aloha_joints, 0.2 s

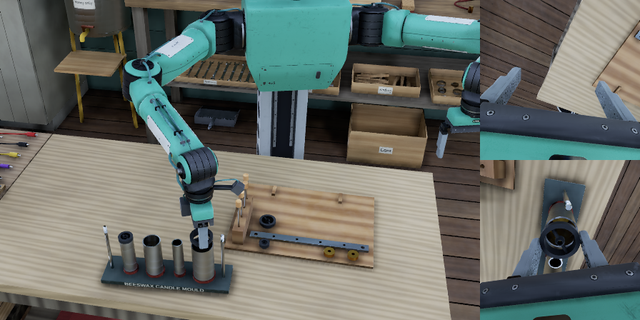R joints 94 34 -100 60 96 -85 -73, 756 -324 937, 0 -1 -100, 99 14 0, 56. L joints 101 54 -91 91 97 -97 37, 622 356 1048, 0 0 -100, 0 -100 0, 110. Torso joints 600. Camera 1808 -307 1923, -81 6 -59, 8 100 -1
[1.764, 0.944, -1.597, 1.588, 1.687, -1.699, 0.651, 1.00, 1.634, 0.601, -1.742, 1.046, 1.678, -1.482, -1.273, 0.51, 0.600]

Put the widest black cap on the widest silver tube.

[1.764, 0.944, -1.597, 1.587, 1.687, -1.699, 0.650, 1.00, 1.623, 0.593, -1.737, 1.026, 1.685, -1.482, -1.285, 0.42, 0.600]
